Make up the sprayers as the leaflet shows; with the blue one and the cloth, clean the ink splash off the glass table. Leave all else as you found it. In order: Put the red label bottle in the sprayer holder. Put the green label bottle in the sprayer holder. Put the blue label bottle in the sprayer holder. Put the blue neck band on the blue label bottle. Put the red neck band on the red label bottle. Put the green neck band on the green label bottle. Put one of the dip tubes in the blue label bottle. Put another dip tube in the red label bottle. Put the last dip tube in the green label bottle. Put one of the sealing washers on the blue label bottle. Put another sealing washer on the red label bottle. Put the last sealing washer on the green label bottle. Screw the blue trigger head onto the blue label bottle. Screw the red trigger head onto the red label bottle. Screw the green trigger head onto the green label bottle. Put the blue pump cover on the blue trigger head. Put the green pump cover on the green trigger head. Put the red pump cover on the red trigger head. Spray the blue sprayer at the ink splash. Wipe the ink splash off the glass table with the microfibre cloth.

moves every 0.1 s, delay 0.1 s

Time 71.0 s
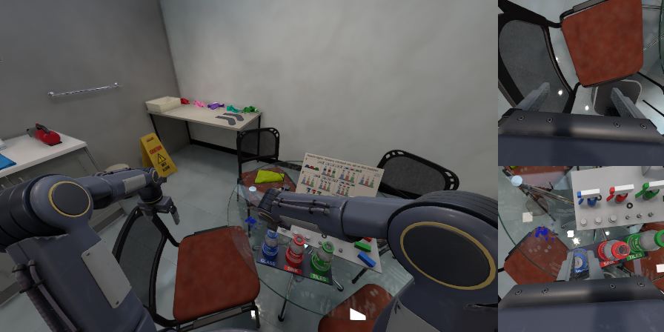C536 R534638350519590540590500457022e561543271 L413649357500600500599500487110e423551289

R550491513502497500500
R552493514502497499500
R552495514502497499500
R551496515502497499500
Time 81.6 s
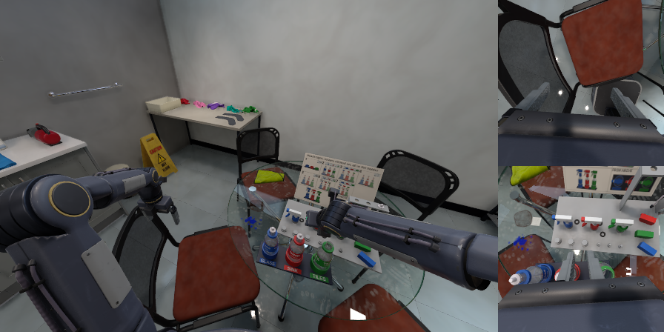C536 R570635348513583554597501475022e584543254 L412648357500600500599500487110e422551289

R550495517
R549496516
R550496517
R549497517
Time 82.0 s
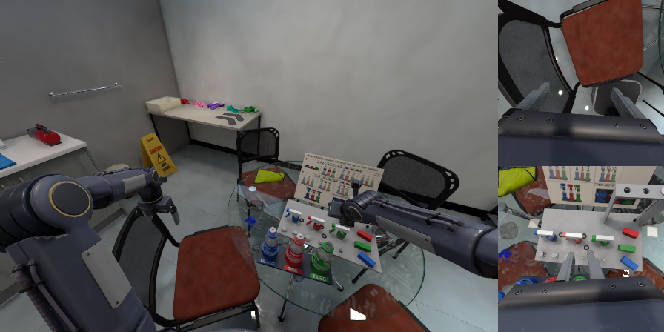C536 R591634355513583554597501475022e588545256 L412648357500600500599500487110e422551289

R550498517
R550499517
R549499517
R549500517
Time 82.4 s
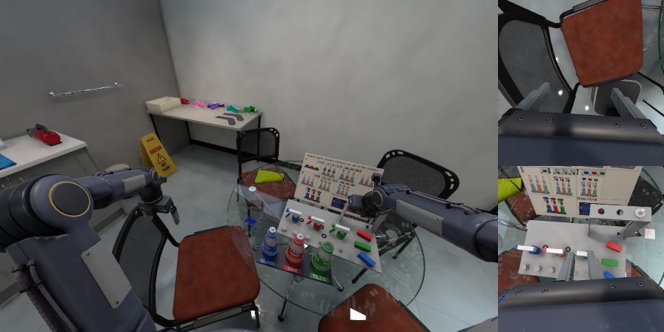C536 R613633363513583554597501475022e595550262 L412648357500600500599500487110e422551289

R549501516
R549502517
R550503517e524525517
R549505517e524528517
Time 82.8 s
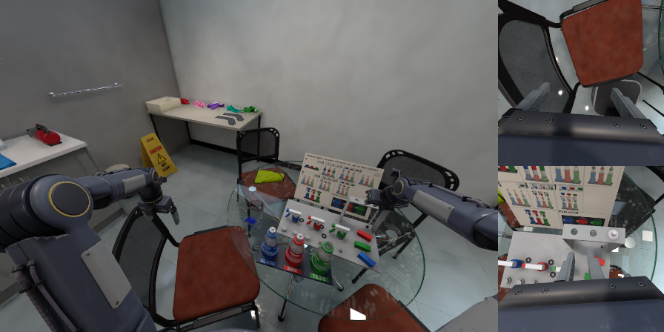C536 R634635371513583554597501475022e604559269 L412648357500600500599500487110e422551289

R545507515501501499500e521528518
R535510512
R525511508
R513507504
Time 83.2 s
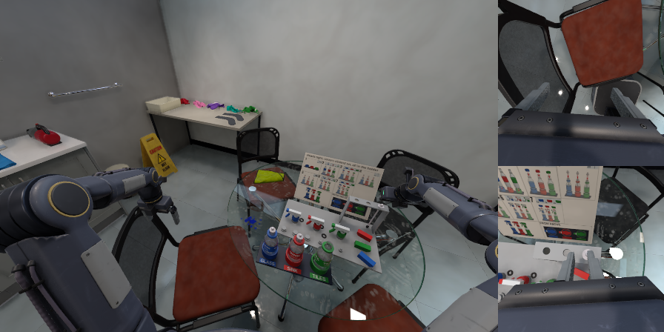C536 R649639376514583554597500475022e611569275 L412648356500600500599500487110e422551289

hold
hold
hold
hold
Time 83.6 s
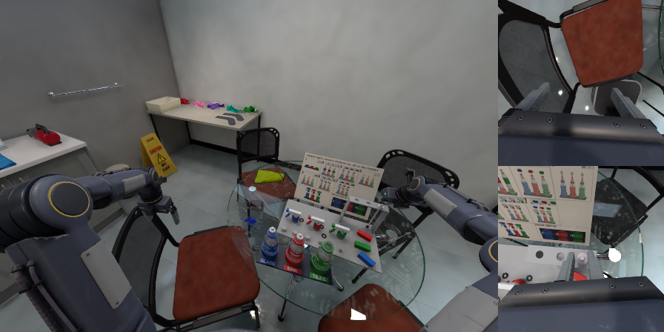C536 R650639377514583554597500475022e612570275 L412648356500600500599500487110e422551289

hold
R499499499
hold
hold
R499499500
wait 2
R501506498
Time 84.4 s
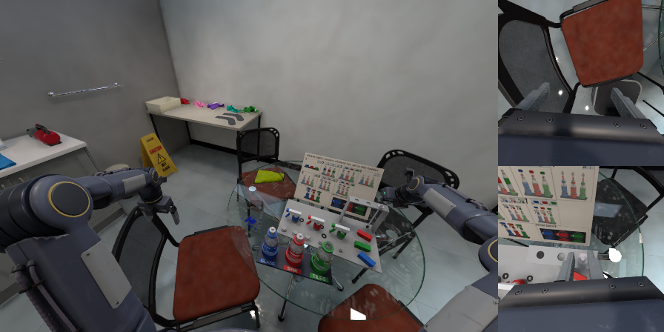C536 R650639377514583554597500475022e612570275 L412648356500600500599500487110e422551289

R502513498500499500500
R501515498
R500510499
R500505499
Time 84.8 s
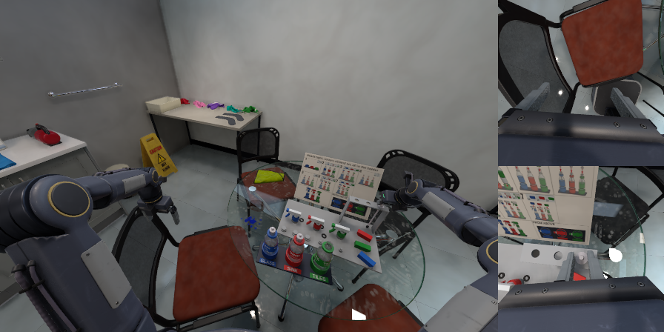C536 R650644377514583554597500475022e613572276 L412648356500600500599500487110e422551289

hold
hold
R499499499500500500485
hold
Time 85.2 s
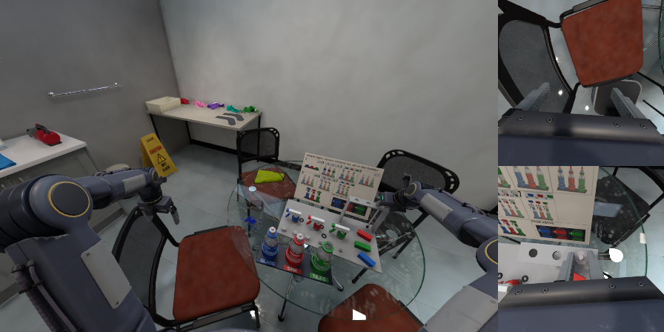C536 R651645377514583554597500475022e613572276 L412648356500600500599500487110e422551289

hold
hold
hold
hold
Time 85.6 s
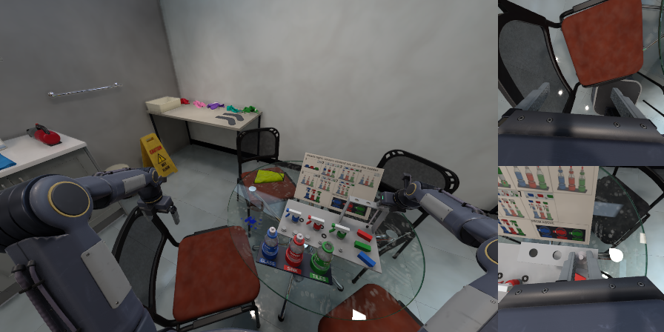C536 R650645377514583554597500475010e613572276 L412648356500600500599500487110e422551289

hold
hold
R500486499500500500497
R500472499
R500458499
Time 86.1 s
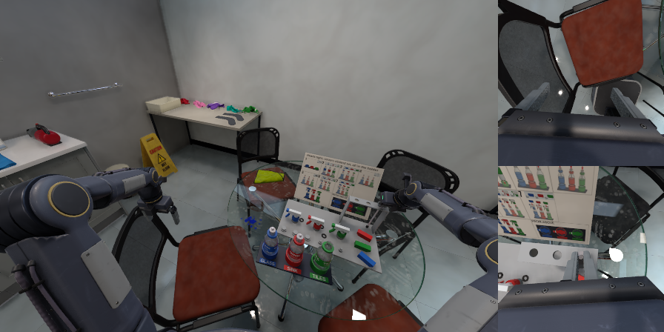C536 R651642377514583554597500475009e612571275 L412648356500600500599500487110e422551288

R499450499
R499446500
R499446500
R500447499
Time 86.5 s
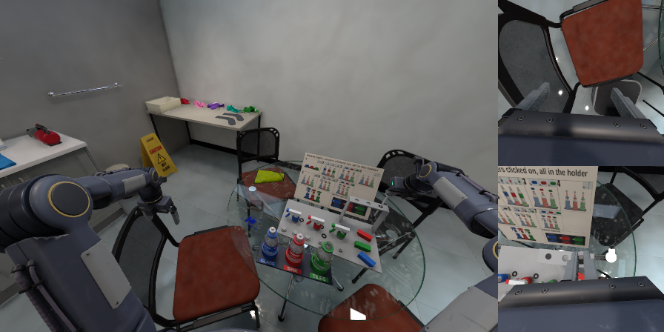C536 R651624377514583554597500475009e609567274 L412648356500600500599500487110e422551289

R498447498
R488456492
R476467485
R465480478
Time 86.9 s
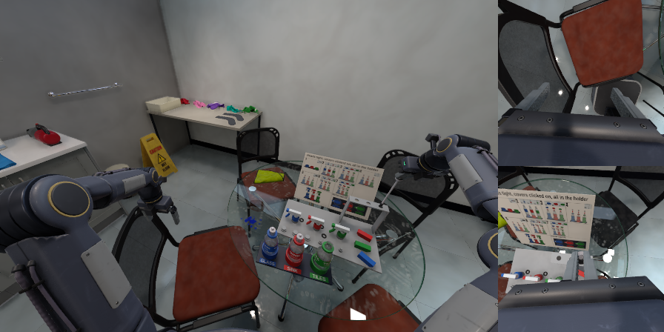C536 R648603376514583554597500475009e605563274 L412648356500600500599500487110e422551288

R457489474
R454496472
R454498472
R453498472
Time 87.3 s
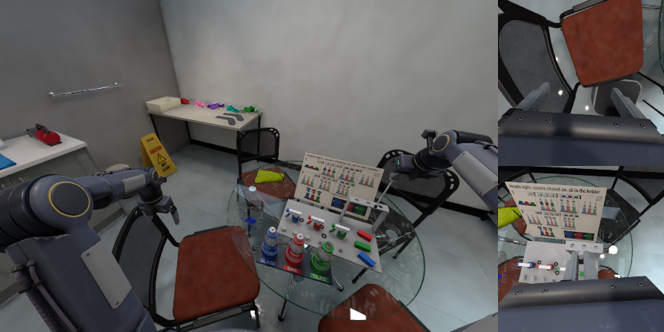C536 R630597365514583554597500475009e595549256 L412648357500600500599500487110e422551289

R453498472
R454500473
R454500472
R454500472
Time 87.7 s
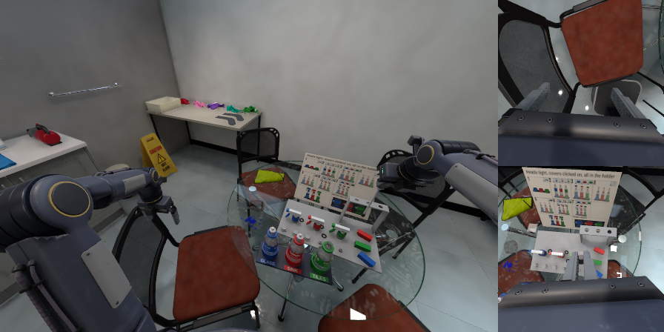C536 R610597353514583555597500475009e586543242 L412648357500600500599500487110e422551289

R454501472
R454503472
R455503473
R457506474
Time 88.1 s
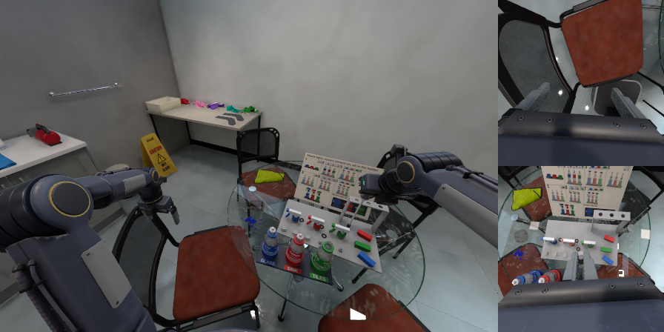C536 R590598341514583555597500475009e579541230 L412648357500600500599500487110e422551289

R462509477e488499482
R475512484
R487513491
R495509496
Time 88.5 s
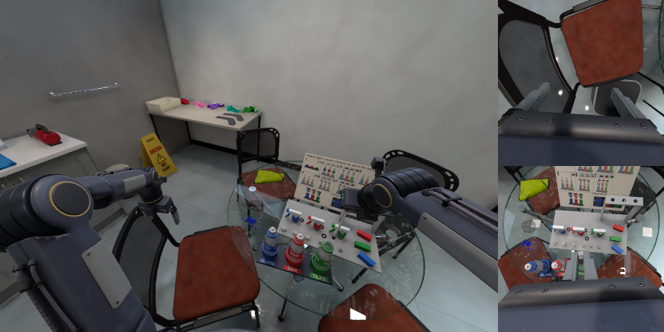C536 R576602333514583554597500475009e576541224 L413649357500600500599500487110e423552289

hold
hold
hold
hold
hold
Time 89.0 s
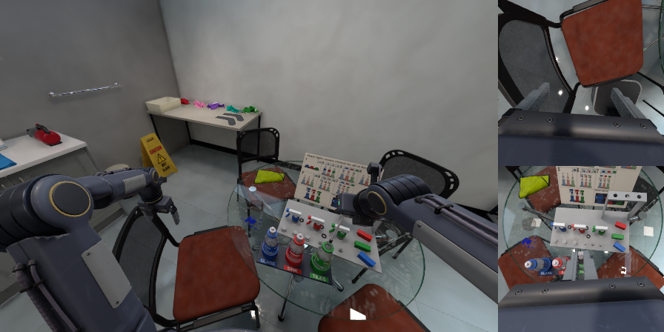C536 R575604333514583554597500475009e576541224 L412649357500600500599500487110e422552289

R502500499
hold
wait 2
R500508499
R499520499
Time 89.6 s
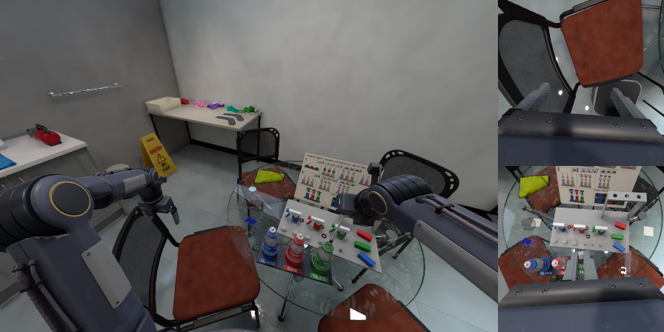C536 R576604333514583554597500475009e576541225 L412648357500600500599500487110e422552289

R499533498
R500541498
R500548498
R500551498
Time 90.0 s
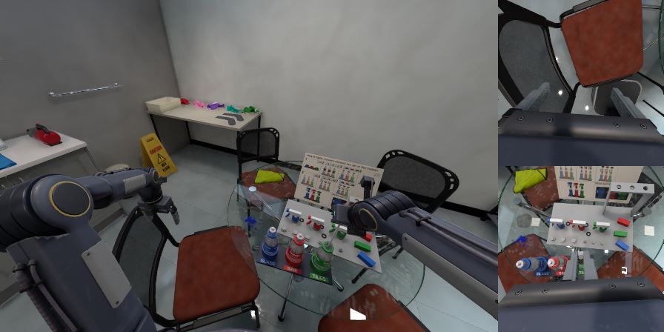C536 R576617333514583554597500475009e578541228 L412648357500600500599500487110e422552289

R500548498
R500544498
R499533498
R499522499
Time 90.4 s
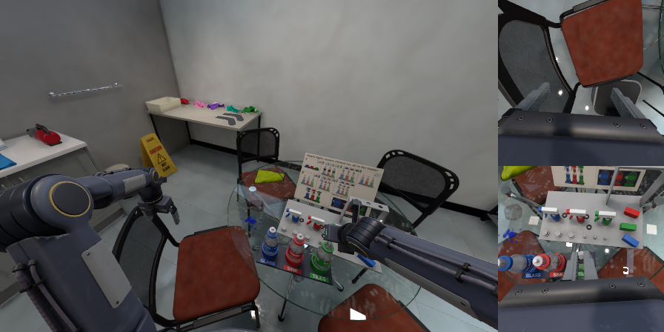C536 R576637333514583554597500476009e584542240 L412648357500600500599500487110e422551289

R500513499
R501510499
R500505499
hold
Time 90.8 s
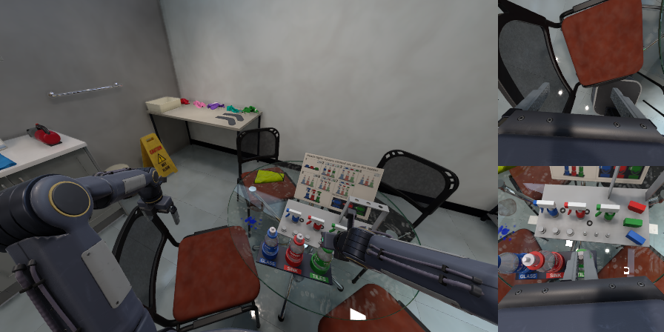C536 R575645332514583554597500475009e588544246 L412648357500600500599500487110e422551289

hold
hold
R501499499500500500514
hold
hold
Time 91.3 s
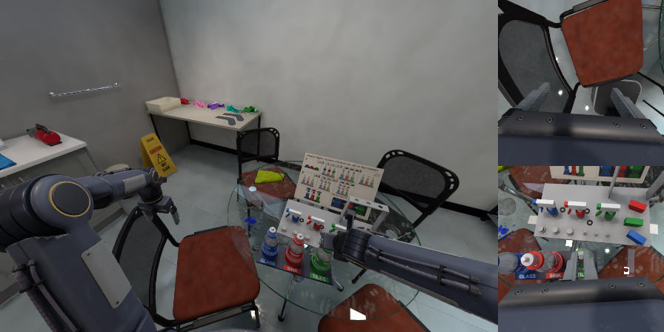C536 R575645332514583554597500476009e588544246 L412648357500600500599500487110e422551289

hold
hold
hold
hold
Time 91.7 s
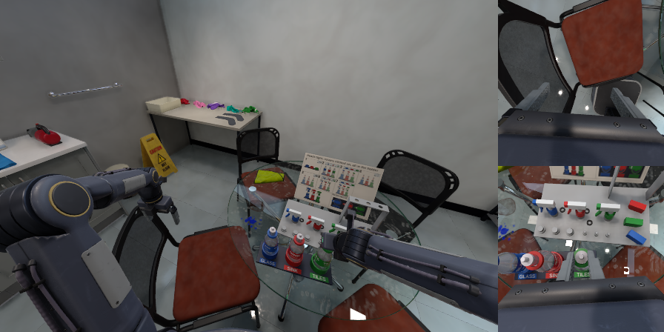C536 R575645332514583554597500475023e588544246 L412648357500600500599500487110e422551289

hold
hold
hold
hold
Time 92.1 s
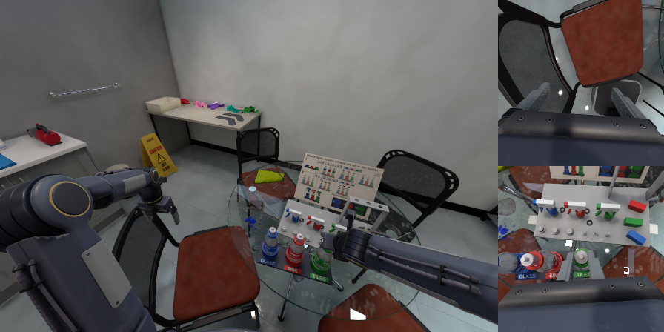C536 R575645332514583554597500475023e588544246 L412648357500600500599500487110e422551289

R500490503
R500482508499499500500
R499485517496493497500
R499496526492487493500
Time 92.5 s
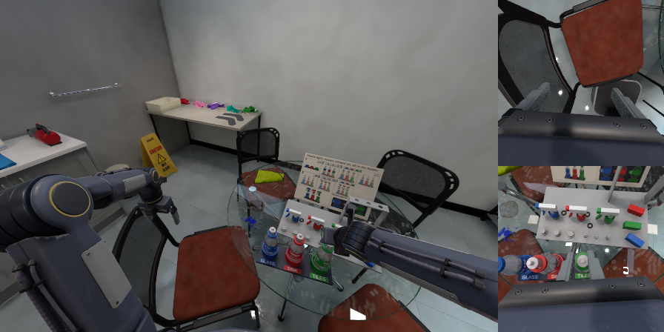C536 R575641335513583553597499477023e587544245 L412648357500600500599500487110e422551289

R498506536489479491500
R498513540486474490510
R498517542485472489500e525533558
R498520542486470490500
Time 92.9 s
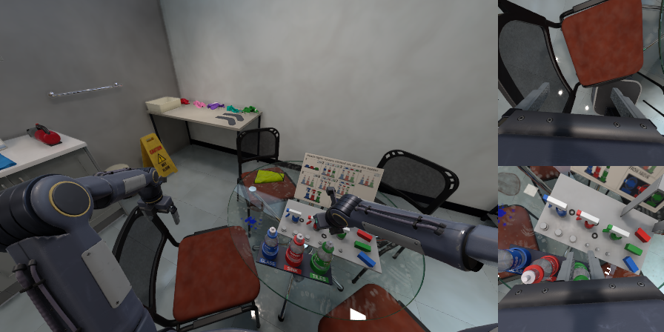C536 R574645353510592539597483516023e598554268 L412648357500600500599500487110e422551289

R498523542486469491500
R498524540487469493500
R497526540487468494500
R498528538487468495500
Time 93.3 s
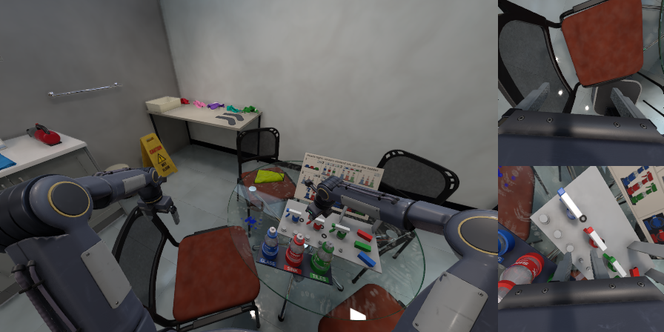C536 R573656371505597522577482561033e602572291 L412648356500600500599500487110e422551289

R498531536488468497500
R499534533488468499500
R499538527489469500500
R499541522491472500500
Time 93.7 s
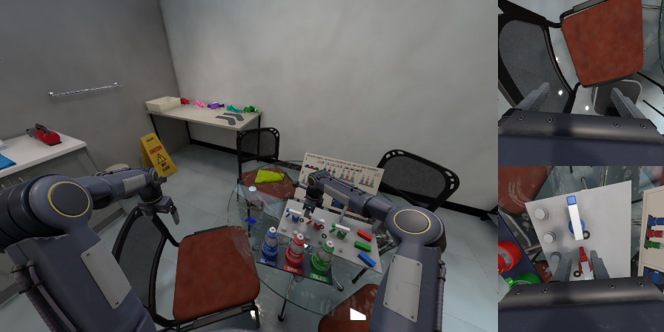C536 R572671385500600504540496591033e595594309 L412648356500600500599500487110e422551288

R500535513495483500500
R500526506499493500500e494526511
R501514502501498500500e499514505
hold
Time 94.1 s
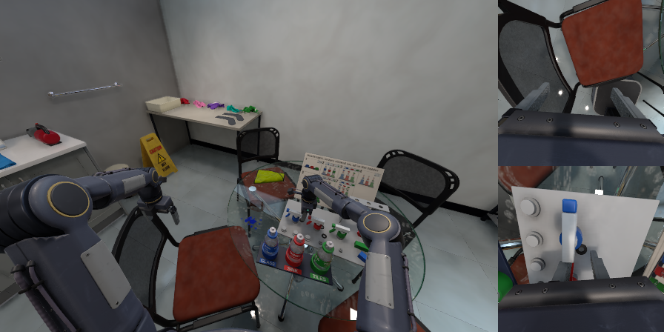C536 R572683388500600499525501597033e591605315 L412648356500600500599500487110e422551288

hold
hold
R501506499
R501513498
R501515498
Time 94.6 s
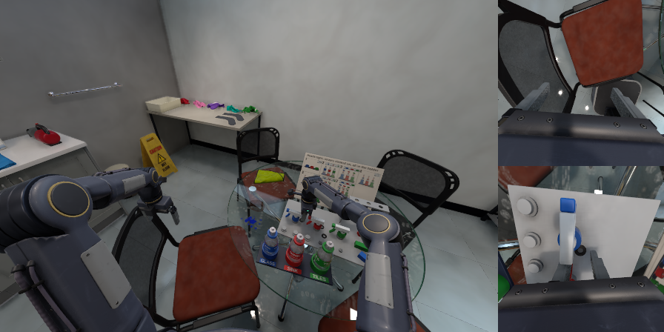C536 R572685389500600500525500597033e592606315 L412648356500600500599500487110e422551288

R500511499
R500506499
hold
R500499499500500500486
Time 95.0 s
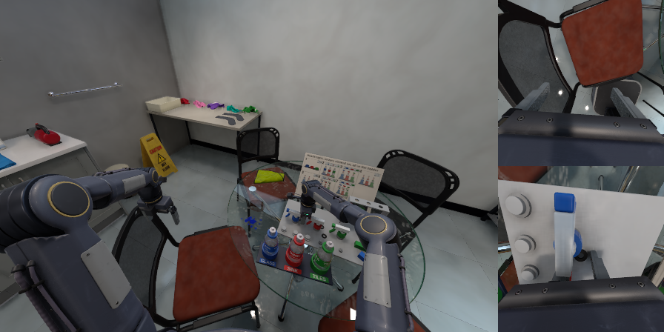C536 R572689388500600500525500597033e591608315 L412648356500600500599500487110e422551288

hold
hold
hold
hold
hold
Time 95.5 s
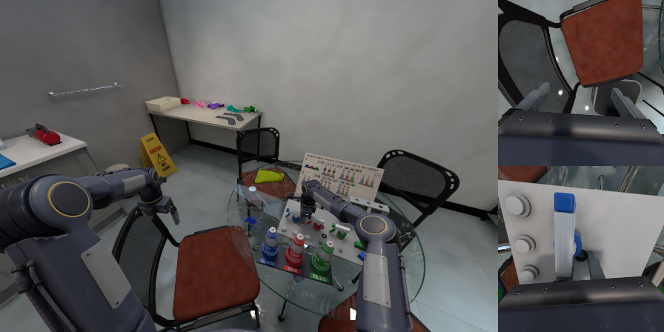C536 R572689388500600500525500597023e591608315 L412648356500600500599500487110e422551288

hold
R501499499500500500494
hold
R500500499
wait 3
R503497504
R506494508
R506488508
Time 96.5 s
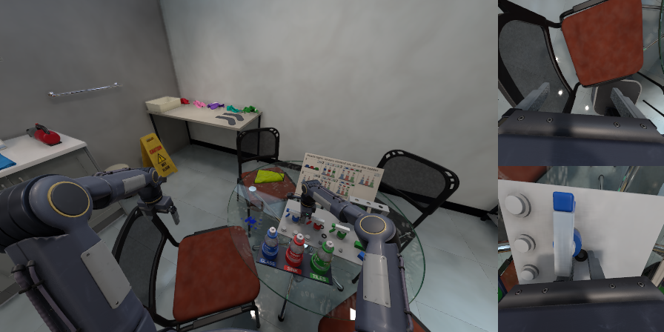C536 R572689389500600500525500597023e591608316 L412648356500600500599500487110e422551288

R503480503
R499467496
R496456490
R492451483e509469487
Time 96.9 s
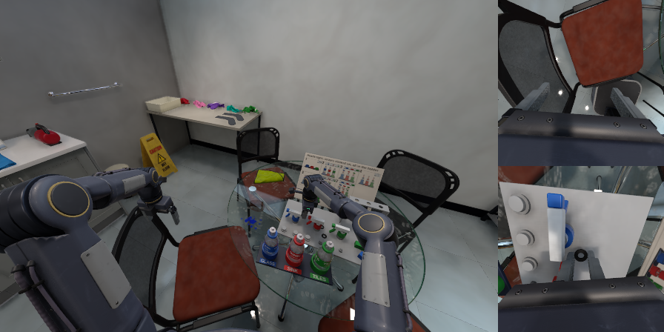C536 R573678390500600500525500597023e590601314 L412648356500600500599500487110e422551288

R488453478e510469484
R484456473
R480461470
R476464468
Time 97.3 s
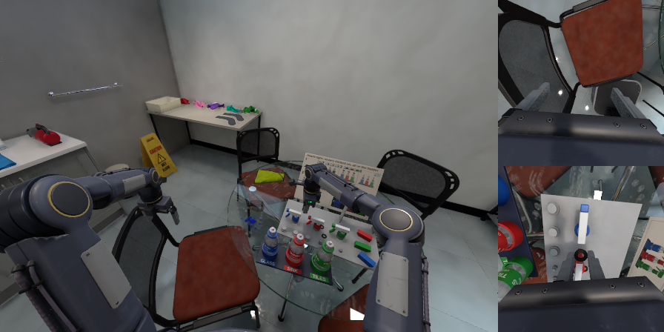C536 R568659381500600500525500597023e594587307 L412648356500600500599500487110e422551288

R473468466
R470470466
R467473466e498478485
R465476467e495481488
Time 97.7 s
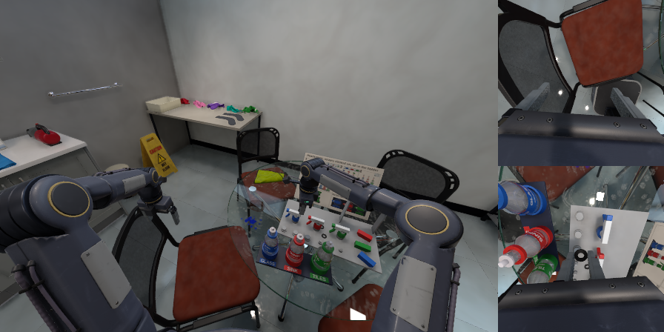C536 R558647369500600500525500597023e595577300 L412648356500600500599500487110e422551288

R463479468e492482490
R461481469e489485494
R460483471
R459488474500500500500
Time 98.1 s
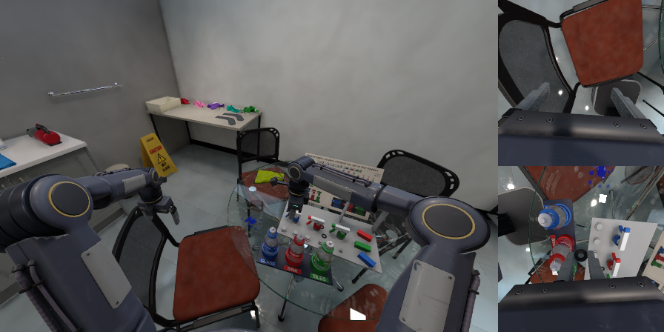C536 R539637354500600500525500597023e590568295 L412648356500600500599500487110e422551289

R462494479
R473502485
R486508492
R495507497
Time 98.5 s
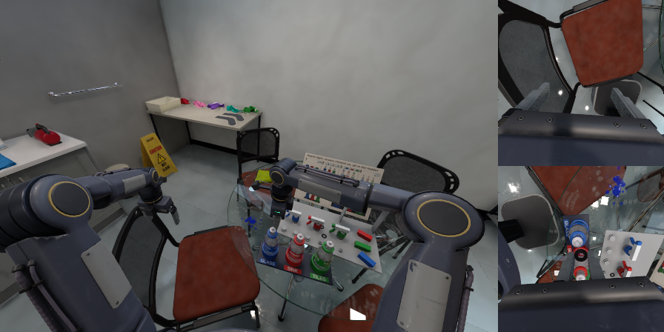C536 R526636346501600500525500597023e585566297 L413648357500600500599500487110e423551289

hold
hold
hold
R501500499
R501503498
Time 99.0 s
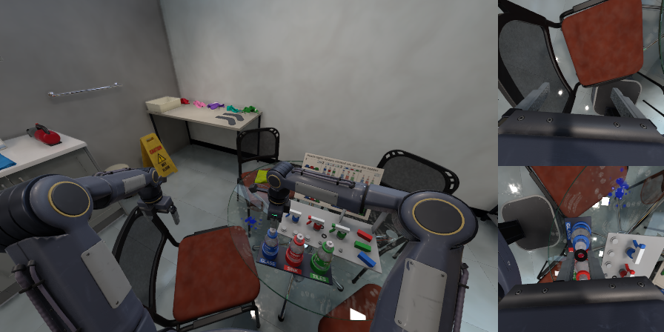C536 R525637346500600500525500597023e585566297 L412648356500600500599500487110e422551289

R501505498
R501505498
R501505499
R501506499
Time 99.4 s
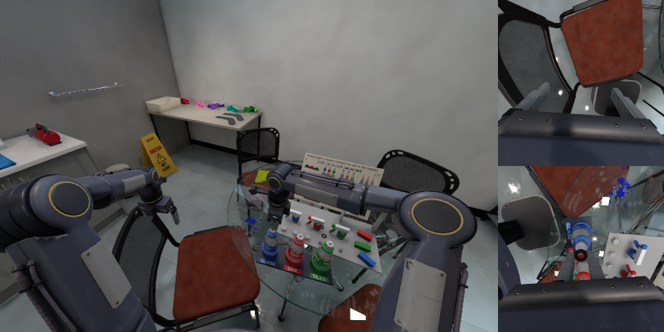C536 R525640346500600500525500597023e585566297 L412648356500600500599500487110e423551289

R501505499
R501505499
R500505499
R500506499
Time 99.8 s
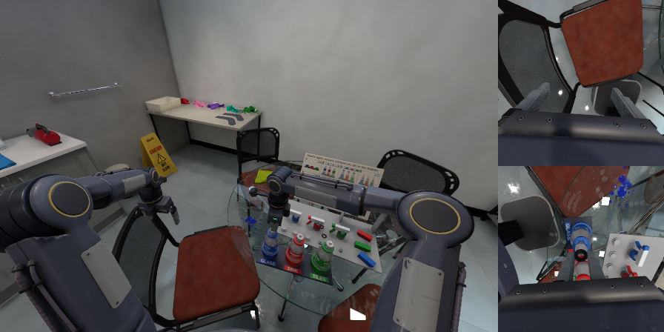C536 R525642346500600500525500597023e585567298 L412648356500600500599500487110e422551289

R500506499
R501505499
R501505499
R501505499
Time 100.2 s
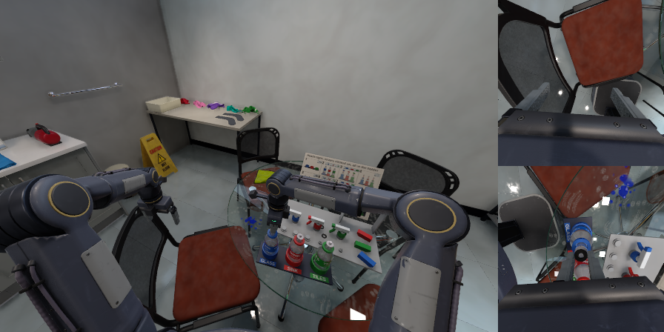C536 R525645346500600500525500597023e585568299 L412648356500600500599500487110e422551289

R501505499
R500505499e502505504
R500503499
hold
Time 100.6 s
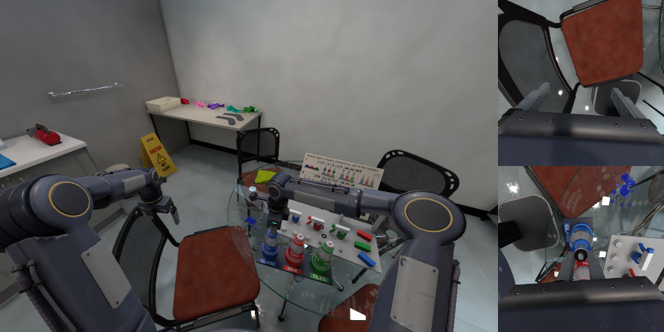C536 R525647346500600500525500597023e586569299 L412649356500600500599500487110e423551289

hold
R500499498500500500510
R501499499500500500509
hold
R501500499
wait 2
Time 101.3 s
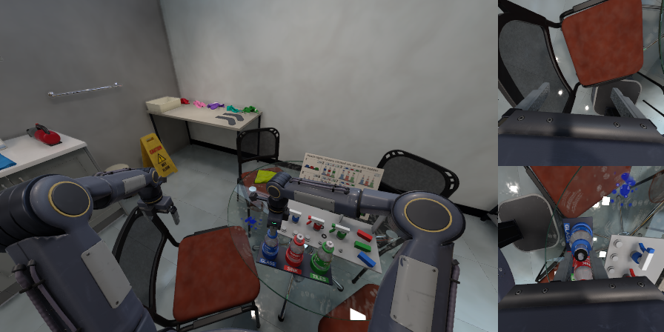C536 R525647346500600500525500597032e586569300 L412649356500600500599500487110e422551289

R500499499
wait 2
R503487499
R506474500
R517467502500499500500
